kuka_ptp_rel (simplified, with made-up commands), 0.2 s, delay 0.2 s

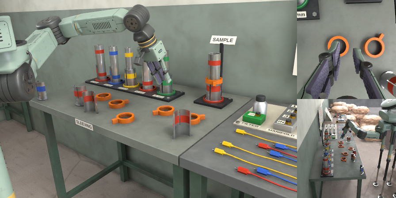R joints -42 105 77 119 93 83 105, 709 -162 140, 41 -10 -91, -8 -99 7, 23. Torso joints 618. Base. Camera -59 -757 412, 71 62 -34, 65 -76 -5

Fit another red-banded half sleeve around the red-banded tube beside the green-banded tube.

PTP_REL {A1 6.76, A2 1.87, A3 0.98, A4 1.14, A5 -0.65, A6 1.03, A7 -3.23}
